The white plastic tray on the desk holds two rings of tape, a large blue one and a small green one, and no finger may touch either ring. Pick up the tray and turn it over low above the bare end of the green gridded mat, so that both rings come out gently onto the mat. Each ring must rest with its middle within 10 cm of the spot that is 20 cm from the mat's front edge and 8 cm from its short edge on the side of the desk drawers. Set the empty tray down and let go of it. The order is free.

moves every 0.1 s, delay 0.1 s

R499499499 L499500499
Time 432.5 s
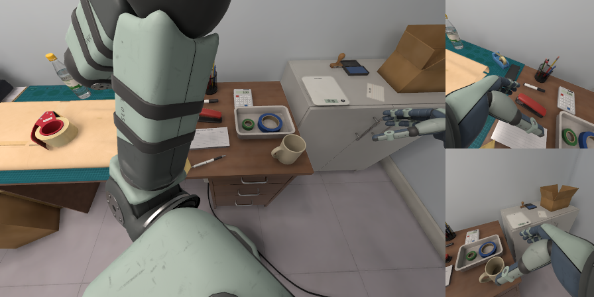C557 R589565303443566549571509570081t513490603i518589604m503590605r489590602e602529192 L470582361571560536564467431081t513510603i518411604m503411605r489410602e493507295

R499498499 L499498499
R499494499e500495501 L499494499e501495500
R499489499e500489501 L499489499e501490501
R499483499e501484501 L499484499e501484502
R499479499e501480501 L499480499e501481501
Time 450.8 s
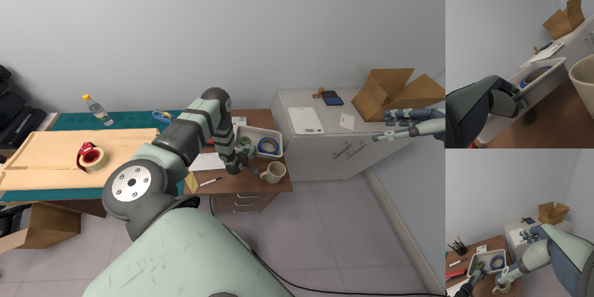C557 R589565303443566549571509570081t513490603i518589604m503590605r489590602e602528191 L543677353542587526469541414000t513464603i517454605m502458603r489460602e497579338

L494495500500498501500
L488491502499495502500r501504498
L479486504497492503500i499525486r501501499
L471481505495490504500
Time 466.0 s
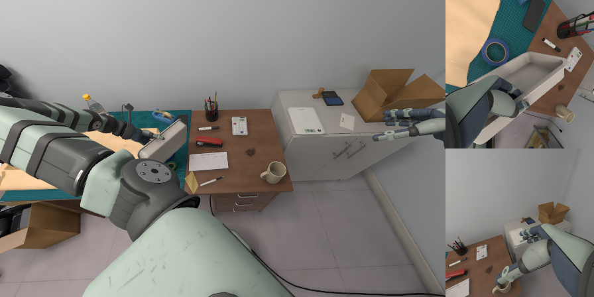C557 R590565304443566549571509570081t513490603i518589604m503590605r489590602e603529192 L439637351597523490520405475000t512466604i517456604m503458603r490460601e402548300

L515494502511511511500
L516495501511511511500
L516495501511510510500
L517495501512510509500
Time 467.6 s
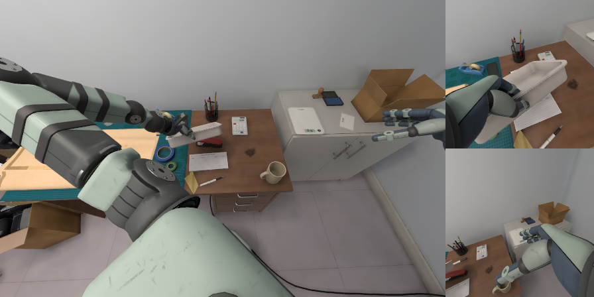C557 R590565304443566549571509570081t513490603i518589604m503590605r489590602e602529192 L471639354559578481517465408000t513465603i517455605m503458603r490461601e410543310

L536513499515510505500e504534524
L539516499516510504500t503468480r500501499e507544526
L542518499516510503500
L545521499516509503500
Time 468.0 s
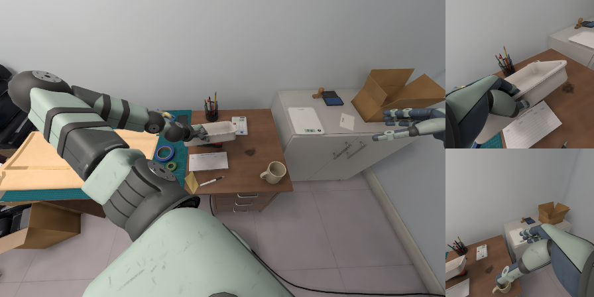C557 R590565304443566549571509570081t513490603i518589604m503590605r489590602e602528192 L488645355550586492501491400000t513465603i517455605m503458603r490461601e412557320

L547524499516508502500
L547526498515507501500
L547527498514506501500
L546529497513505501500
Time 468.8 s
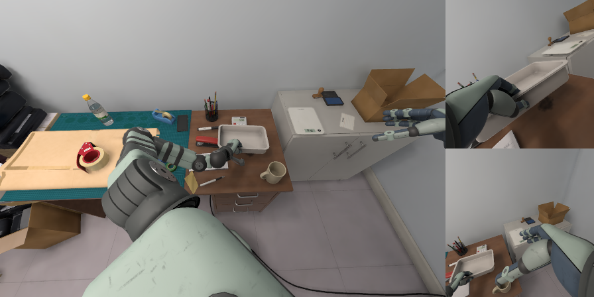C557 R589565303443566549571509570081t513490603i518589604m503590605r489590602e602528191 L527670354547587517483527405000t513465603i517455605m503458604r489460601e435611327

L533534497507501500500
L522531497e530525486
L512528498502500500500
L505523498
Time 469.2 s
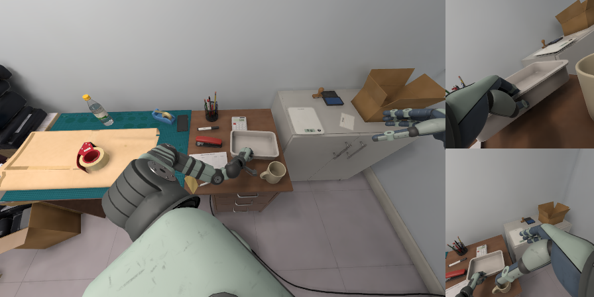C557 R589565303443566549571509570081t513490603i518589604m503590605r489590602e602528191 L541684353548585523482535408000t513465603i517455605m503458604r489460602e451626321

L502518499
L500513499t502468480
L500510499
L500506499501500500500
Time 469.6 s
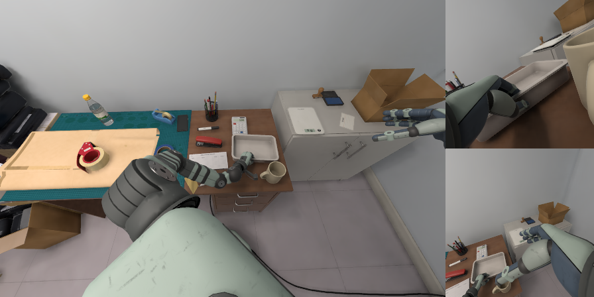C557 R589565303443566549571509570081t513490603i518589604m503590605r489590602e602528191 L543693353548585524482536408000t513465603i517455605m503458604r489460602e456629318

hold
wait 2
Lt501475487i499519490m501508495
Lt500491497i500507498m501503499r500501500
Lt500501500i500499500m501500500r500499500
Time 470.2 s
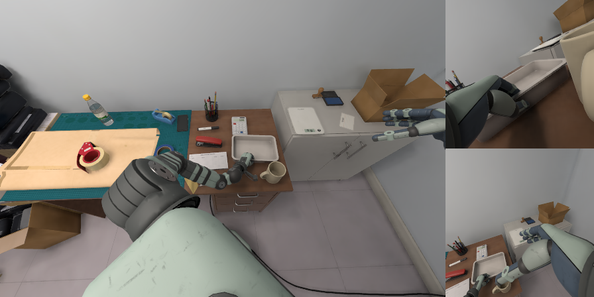C557 R589565303443566549571509570081t513490603i518589604m503590605r489590602e602528192 L543694353548584525482537409000t513465603i517455605m503458604r489460602e457630318

Lm500499500
Li500500499r500499500
Lt500500499i500500499m500499499r500498500
Lt500503500i500498500m500497500r500497500
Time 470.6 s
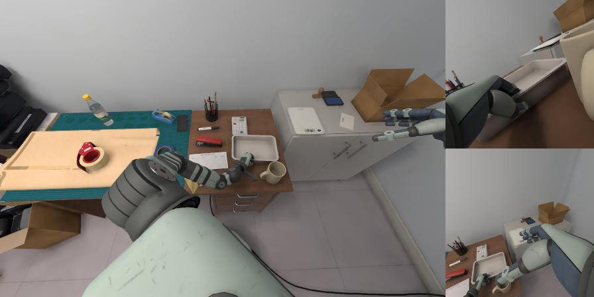C557 R589565303443566549571509570081t513490603i518589604m503590605r489590602e602528192 L543694353548584525482537409000t513467603i517452605m503456604r489459602e457630318

Lt499508500i500493500m500491500r500493500
Lt499512501i500491500m500490501r500488500
Lt499507501i500494500
Lt500503501i500498500m501496501r500492500
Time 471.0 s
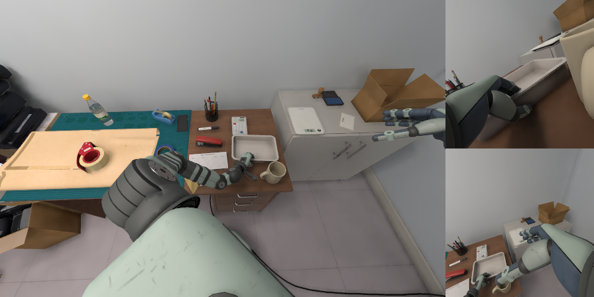C557 R589565303443566549571509570081t513490603i518589604m503590605r489590602e602528191 L543695353548584525482537409017t512476604i517445605m503447604r489449602e457630317

hold
L499498499t500501500i500499500m500498500r500497500
L499492499t500503500i500497500m500497500r500497500
L498485499t500501500i500499500m500498500r500499500
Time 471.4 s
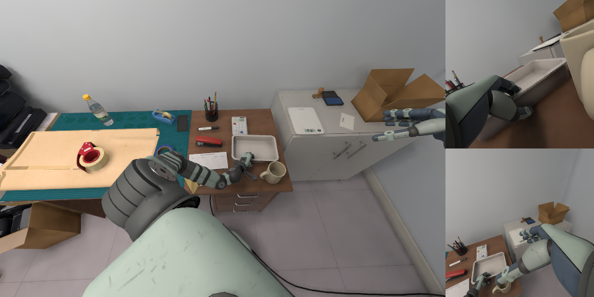C557 R589565303443566549571509570081t513490603i518589604m503590605r489590602e602528191 L542694353548584525482537409021t513478604i517444605m503444605r489443602e457630317

L495475499t500504500i500496500m500496500r500496500e488492507
L492468497t500502500i500499500m500498500r500498500e483489508
L485462494t500505500i500496500m500496500r500495500e478485510
L479459491t500502500i500499500m500499500r500499500e475482510
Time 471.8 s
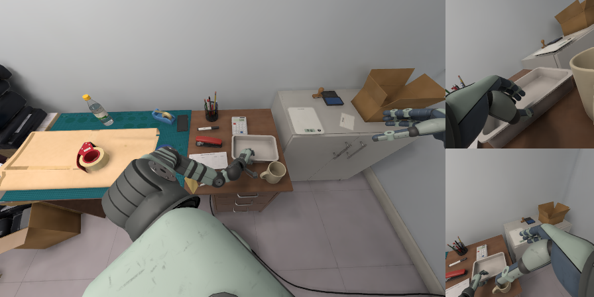C557 R589565303443566549571509570081t513490603i518589604m503590605r489590602e602528191 L541685352548584524482536409027t512480604i518441605m503440605r489440602e452627320

L476464489t500504500i500496500m500496500r501496500e476483507
L477470490t500501500i500498500m500499500r501499500e480486504
L482479492t500504500i500495500m500496500r500496500
L488486494t500505500i500495500m500495500r500495500
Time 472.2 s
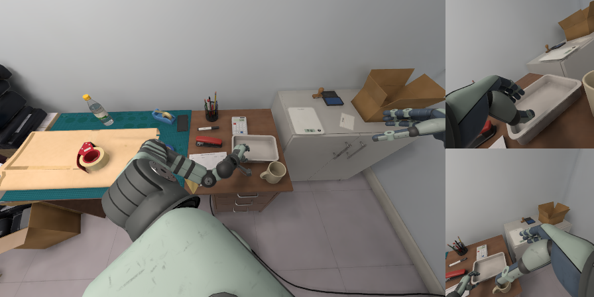C557 R589565303443566549571509570081t513490603i518589604m503590605r489590602e602528191 L532669348548584524482536409034t512484604i518437605m503437605r490437602e442620324

L494493496
hold
hold
hold
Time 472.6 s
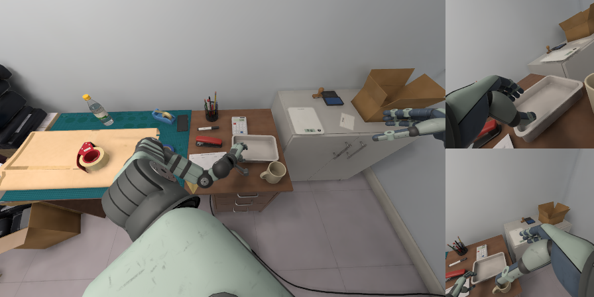C557 R589565303443566549571509570081t513490603i518589604m503590605r489590602e602528191 L529666347548584524482536409043t512488604i518433605m503432605r490432602e439617324

hold
hold
hold
hold
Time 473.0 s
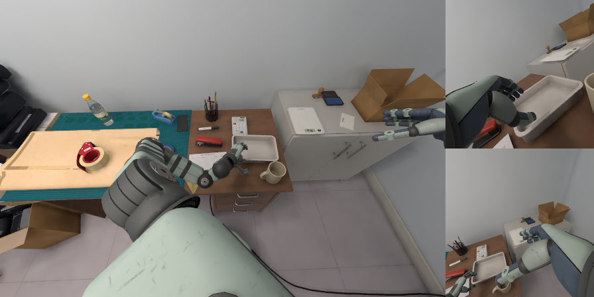C557 R589565303443566549571509570081t513490603i518589604m503590605r489590602e602528191 L529666347548584524482537409044t512489604i518432605m503432605r490432602e439618324

hold
hold
hold
hold
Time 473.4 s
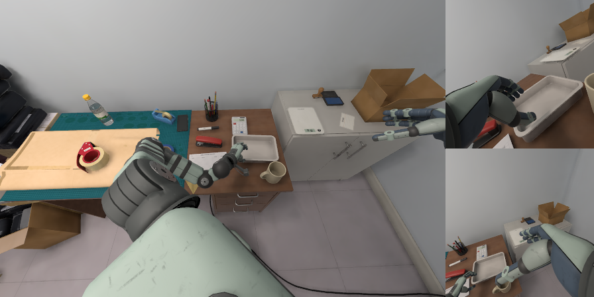C557 R589565303443566549571509570081t513490603i518589604m503590605r489590602e602528191 L529666347548584524482537409044t512489604i518432605m503432605r490432602e439618324

done
